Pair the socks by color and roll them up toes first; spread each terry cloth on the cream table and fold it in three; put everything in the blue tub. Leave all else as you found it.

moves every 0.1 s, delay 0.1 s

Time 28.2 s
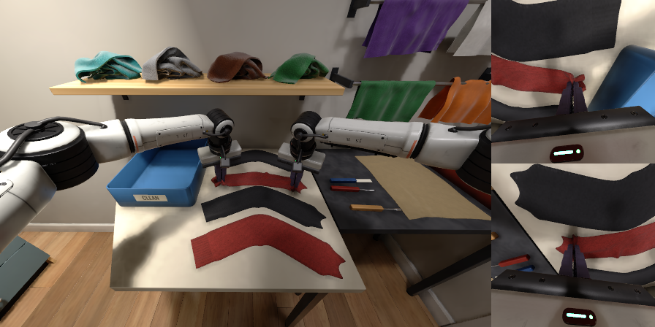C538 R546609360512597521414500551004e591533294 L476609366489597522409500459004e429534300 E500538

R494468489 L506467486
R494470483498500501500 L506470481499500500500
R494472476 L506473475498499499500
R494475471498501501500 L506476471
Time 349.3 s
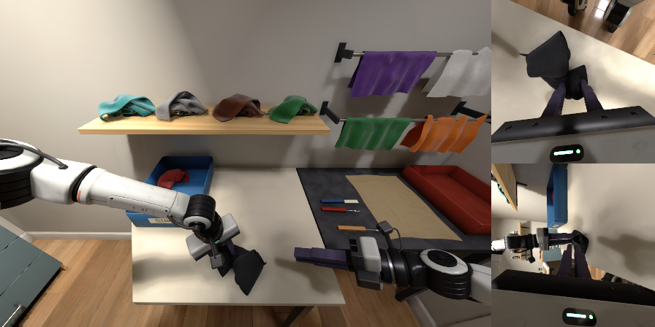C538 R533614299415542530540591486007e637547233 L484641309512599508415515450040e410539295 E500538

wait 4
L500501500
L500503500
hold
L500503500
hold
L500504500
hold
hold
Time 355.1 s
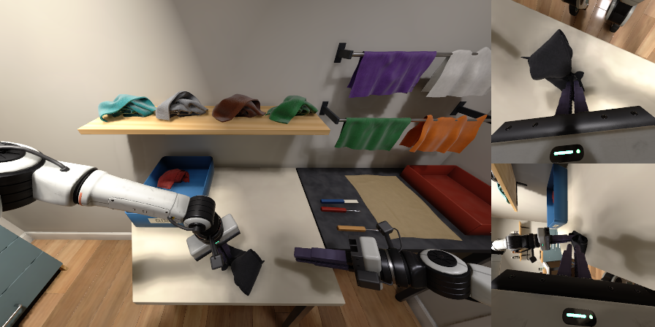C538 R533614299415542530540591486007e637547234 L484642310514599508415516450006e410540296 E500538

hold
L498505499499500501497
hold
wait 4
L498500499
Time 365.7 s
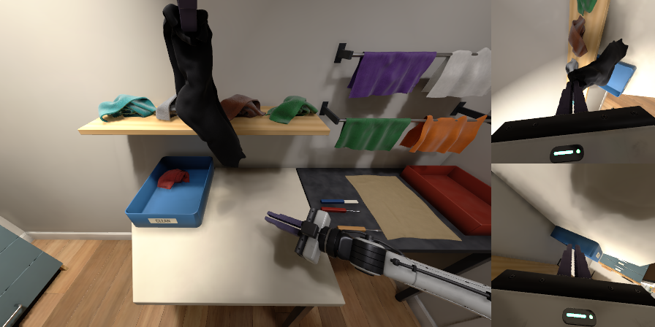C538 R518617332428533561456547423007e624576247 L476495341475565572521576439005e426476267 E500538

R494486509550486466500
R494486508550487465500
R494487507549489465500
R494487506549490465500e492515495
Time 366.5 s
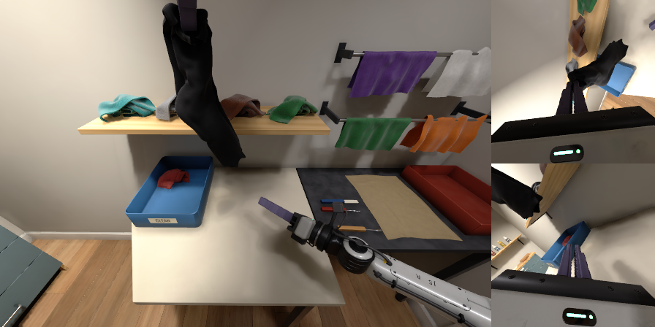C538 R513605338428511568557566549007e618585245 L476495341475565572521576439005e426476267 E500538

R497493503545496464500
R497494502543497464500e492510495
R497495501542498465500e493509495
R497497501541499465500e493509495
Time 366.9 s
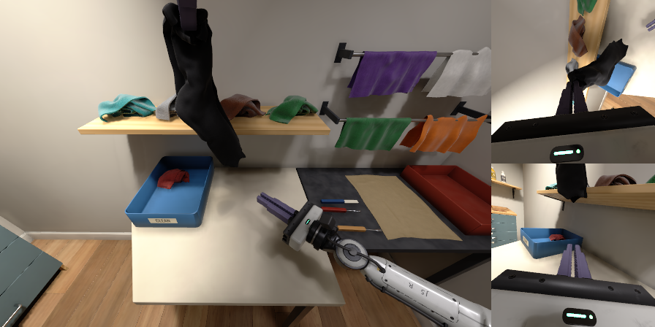C538 R511602340428504569568484572007e615590243 L476495341475565572521576439005e426476267 E500538

R499499502539500466500e493509494
R499499502538501466500e493509494
R500500502536501466500e494508494
R501500502535501467500e494507494
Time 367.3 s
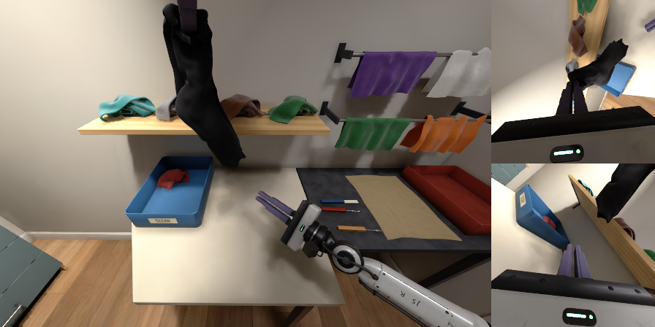C538 R511602340429500570540418541007e612594240 L476495341475565572521576439005e426476267 E500538

R502502502533501468500
R501503502531502470500
R502503502530502471500
R503503502528502471500
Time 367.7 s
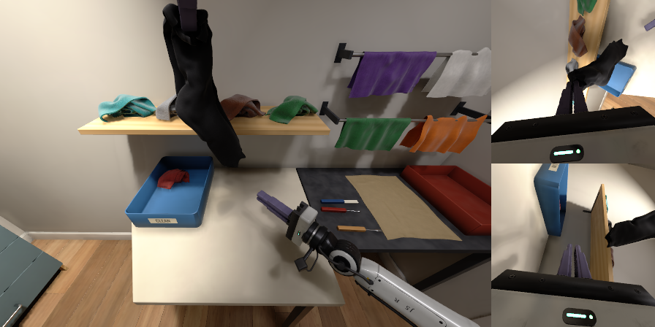C538 R511602341430498572494401492007e609597238 L476495341475565572521576439005e426476267 E500538

R503503503526503472500
R503504503524503474500
R503505503522503476500
R503504502520502477500
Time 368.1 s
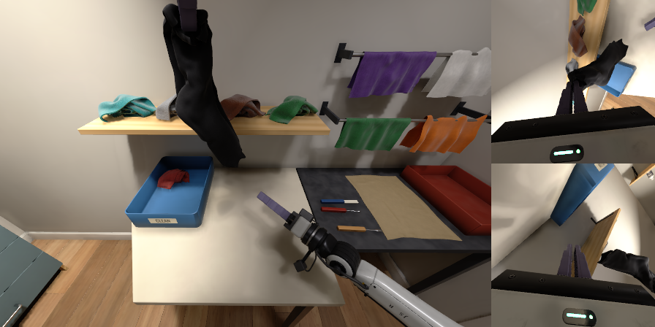C538 R512604342432499574453423456007e607600236 L476495341475565572521576439005e426476267 E500538

R504503502518502479500
R504503502517502480500
R503504502515502482500
R503503502513502484500
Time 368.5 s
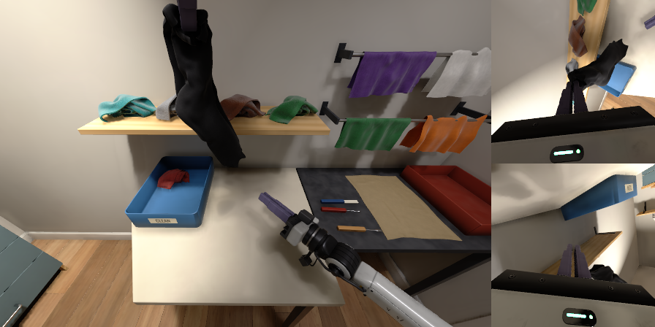C538 R514606343434499575432459440007e605601234 L476495341475565572521576439005e426476267 E500538

R503503502512502486500
R502503502510501488500
R502502502508501489500
R502501501507501491500
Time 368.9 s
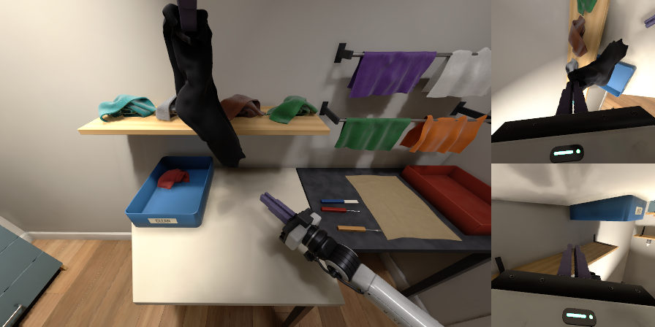C538 R515607344436500577424486437007e604602233 L476495341475565572521576439005e426476267 E500538

R501501500505501494500
R501501501503501496500
R501501500502500498500
R500501500501500499500
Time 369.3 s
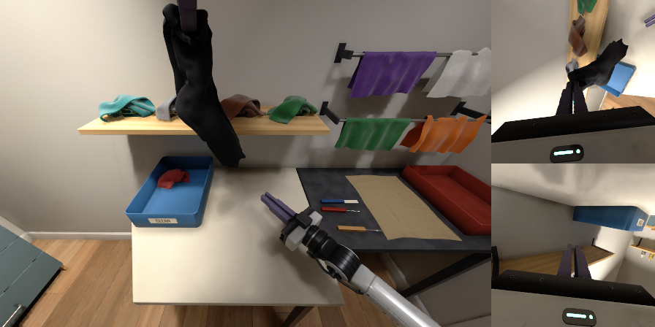C538 R516607345437500578422500437007e603603232 L476495341475565572521576439005e426476267 E500538

R500500500
hold
hold
R500500500500500500540 L502500501501502500500
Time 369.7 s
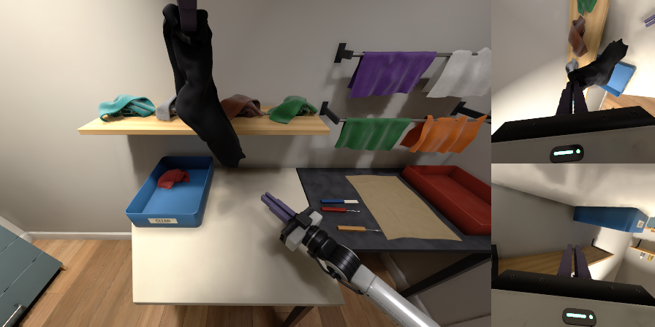C538 R516607345437500578422501437007e603603232 L476495341475565572521576439005e426476267 E500538

R500500500500500500540 L504501501501506500500
R500500500500500500540 L506501502500509500500
R500500500500500500540 L508502503500511499500
R500500500500500500540 L509503504500513499500
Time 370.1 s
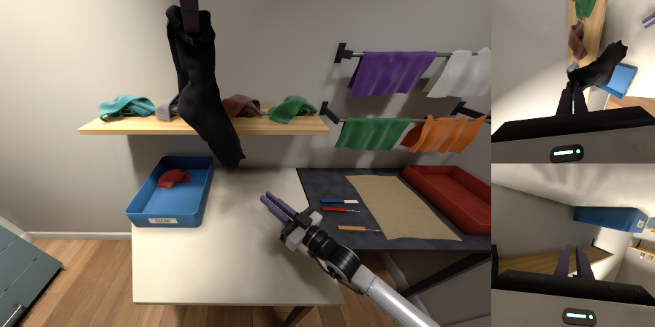C538 R516607345437500578422501437026e603603232 L478495341481564574516577438005e424477268 E500538

R500500500500500500540 L509504504500513500500
R500500500500500500540 L509503503500513500500
R500500500500500500540 L510504503500513500500
R500500500500500500536 L510504504500513500500
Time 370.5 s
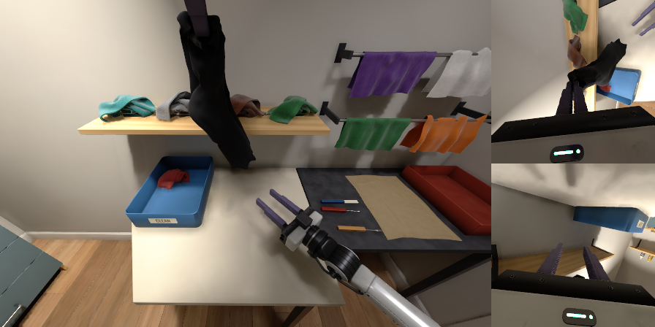C538 R516607344437500578422501437064e603603232 L482497343496564577504577436005e418480269 E500538

L509504504500513500500
L510505504500513500500
L510505504500513500500
L510506503500513500500
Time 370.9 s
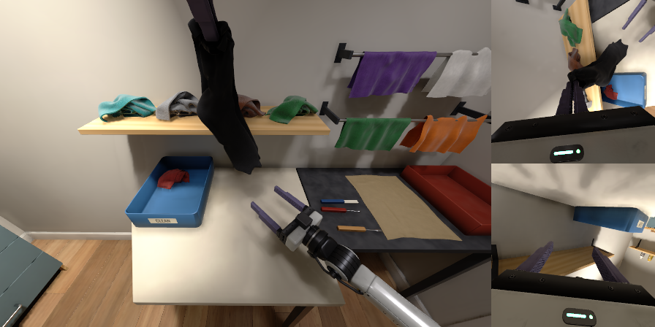C538 R516607345437500578422501437100e603603232 L486499345511564576491577436005e413484272 E500538

L509505503501513500500
L509505504500512500500
L509506504500512500500
L510506504500513500500
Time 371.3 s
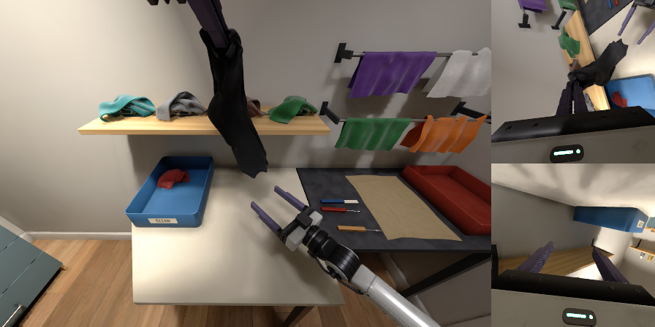C538 R516607345437500578422501437100e603603232 L490501346525564572479577439005e409489274 E500538

L510507504500513500500
L509507504500513500500
L510507504501513500500
L510508504500513500500
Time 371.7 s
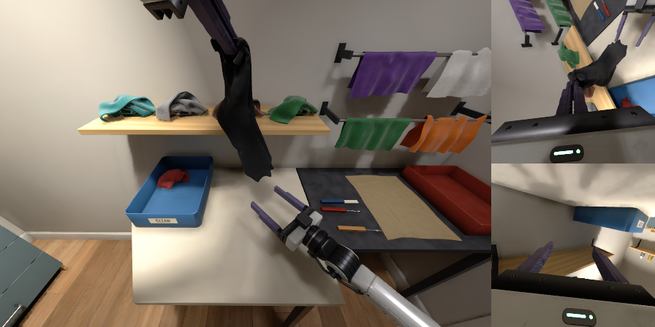C538 R516607345437500578422501437100e603603232 L494504348539564566468577445005e406494278 E500538

L509509505500513500500
L509510505500513500500
L509509505500513500500e500510507
L510509505500513500500
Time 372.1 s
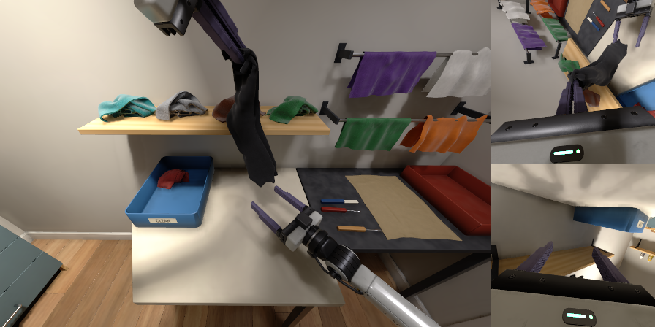C538 R516607345437500578422501437100e603603232 L499508350551564557457577452005e405500282 E500538

L510510505501513500500
L509511505501513500500
L509511505500512500500
L508509504500510500500
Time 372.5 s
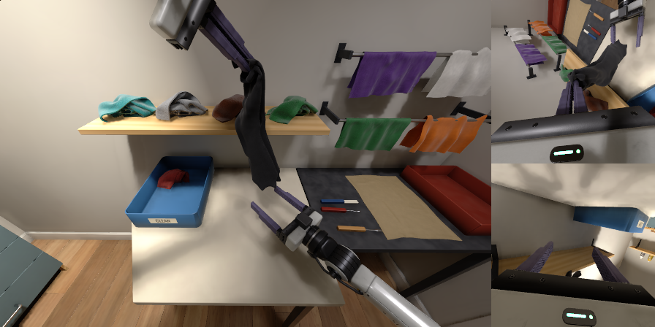C538 R516607345437500578422501437100e603603232 L503513352562564546449577462005e406506285 E500538

L506506502500507500500
L502503501
hold
L500500500
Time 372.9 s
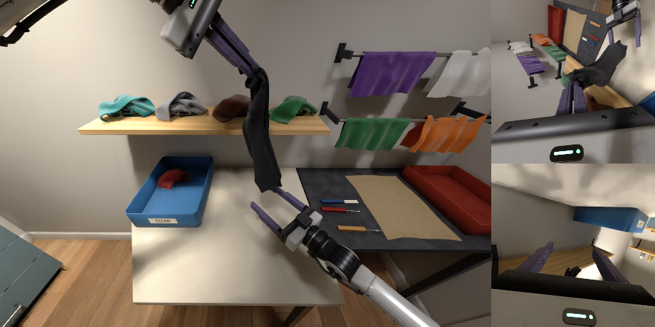C538 R516608344437500578422501437100e603603232 L505516353566564539445577467005e408509288 E500538

hold
hold
hold
hold
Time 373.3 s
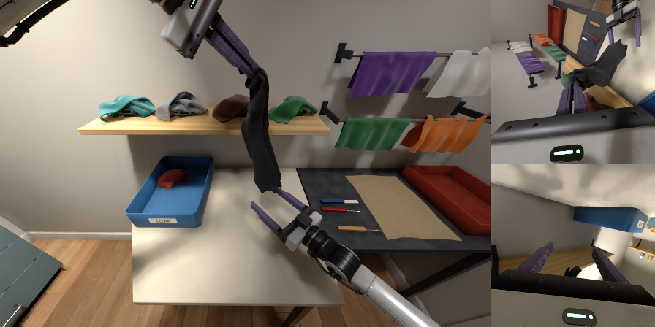C538 R516607345437500578422501437100e603603232 L505516353566564539445577467005e408509288 E500538

hold
hold
hold
hold
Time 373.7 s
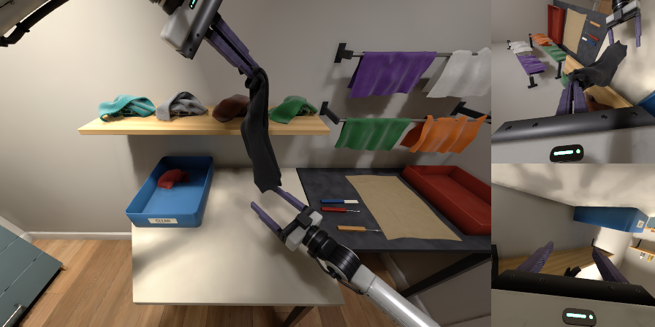C538 R516607345437500578422501437100e603603232 L505516353566564539445577467005e408509288 E500538

hold
hold
hold
hold
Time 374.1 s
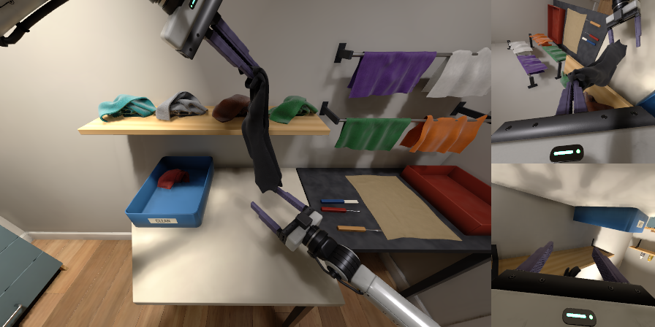C538 R516607345437500578422501437100e603603232 L505516353566564539445577467005e408509288 E500538

hold
hold
hold
hold
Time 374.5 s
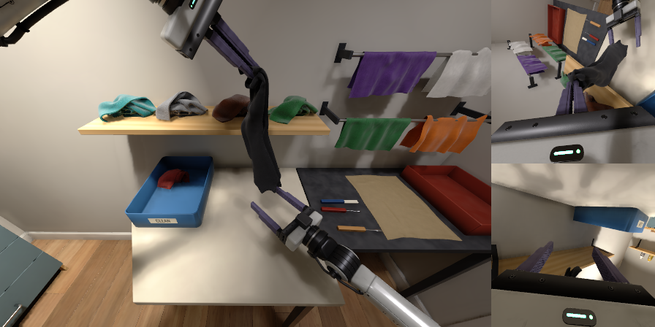C538 R516607345437500578422501437100e603603232 L505516353566564539445577467005e408509288 E500538

hold
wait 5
L500504500500501501500
L499508500
L499512500
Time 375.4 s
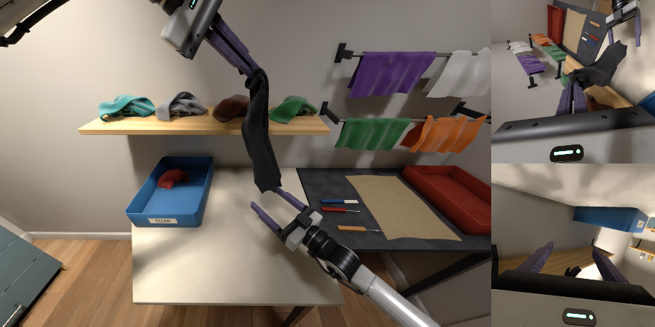C538 R516607345437500578422501437100e603603232 L505516353566564539445577467005e408509288 E500538

L498515500
L498517499
L498517499
L499517500
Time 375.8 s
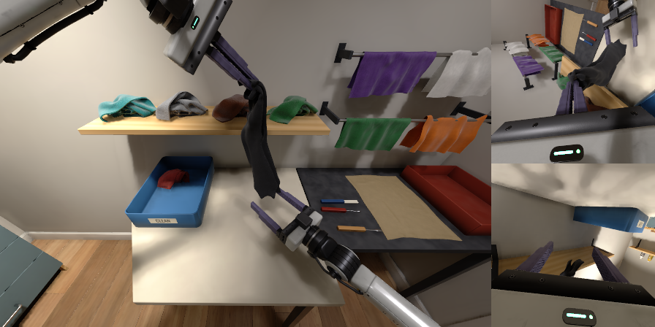C538 R516607345437500578422501437100e603603232 L505523353566564539444576467005e405512288 E500538

L499516499
L499513499
L499509500
L499505500
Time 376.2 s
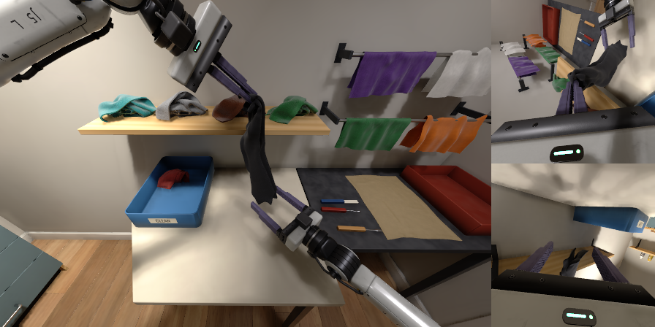C538 R516607345437500578422501437100e603603232 L504529353566564539444577467005e403516288 E500538

hold
hold
hold
hold
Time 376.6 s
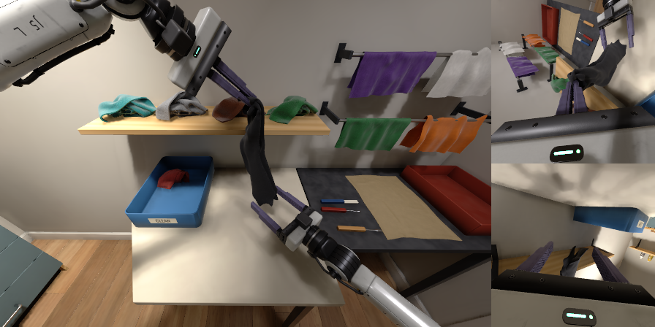C538 R516607345437500578422501437100e603603232 L504531353566565539444576467005e402517288 E500538

hold
R500500500500500500494
hold
R500500500500500500494
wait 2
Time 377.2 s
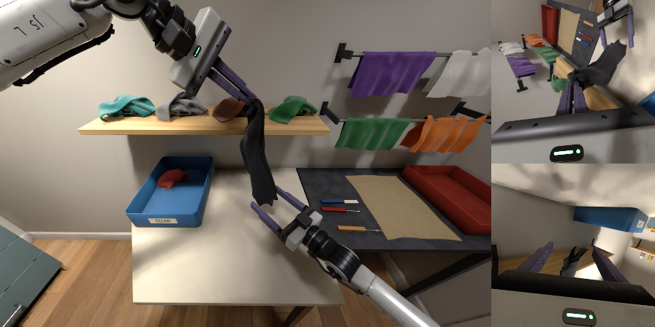C538 R516607345437500578422501437094e603603232 L504531353566565539444576467005e402516288 E500538

R500500500500500500494
hold
R500500500500500500494
hold
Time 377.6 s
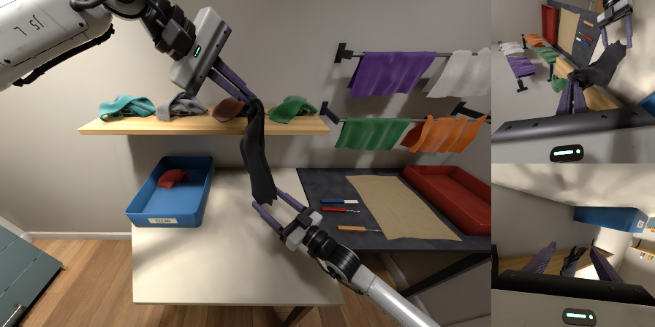C538 R516607345437500578422501437081e603603232 L504531353566565539444576467005e402516288 E500538

R500500500500500500494
hold
R500500500500500500494
hold
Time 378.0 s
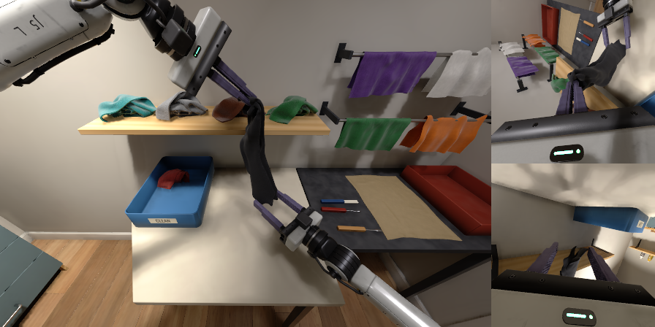C538 R516607345437500578422501437069e603603232 L504531353566565539444576467005e402516288 E500538

R500500500500500500494
hold
R500500500500500500494
hold
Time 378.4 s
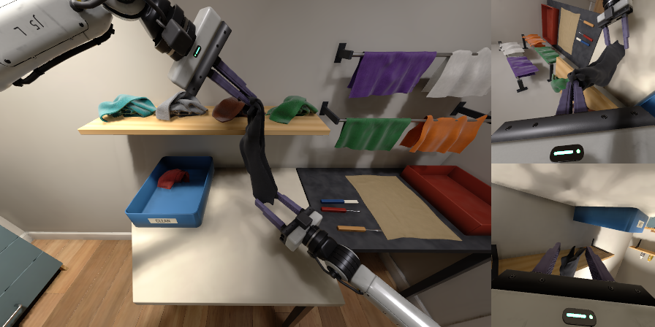C538 R516607345437500578422501437057e603603232 L504531353566565539444576467005e402516288 E500538

R500500500500500500494
hold
R500500500500500500494
hold
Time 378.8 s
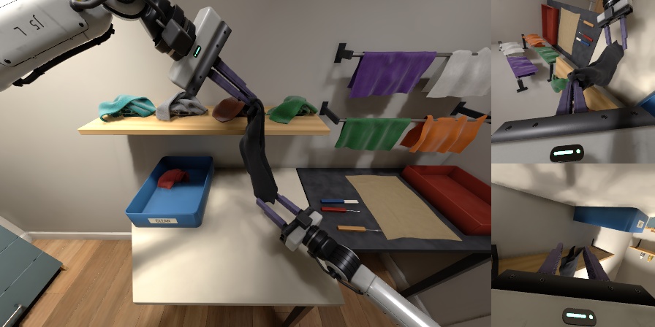C538 R516607345437500578422501437045e603603232 L504531353566565539444576467005e402516288 E500538

R500500500500500500494
hold
R500500500500500500494
hold
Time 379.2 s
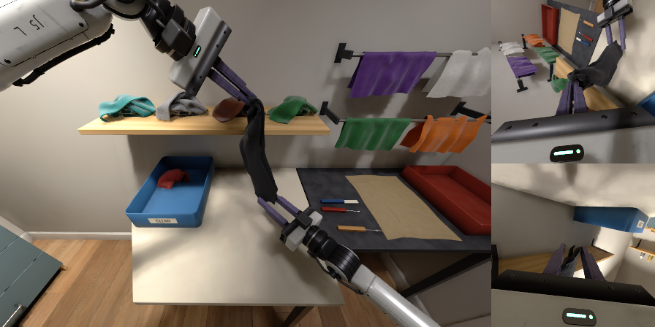C538 R516607345437500578422501437033e603603232 L504531353566565539444576467005e402516288 E500538

R500500500500500500494
hold
R500500500500500500494
hold
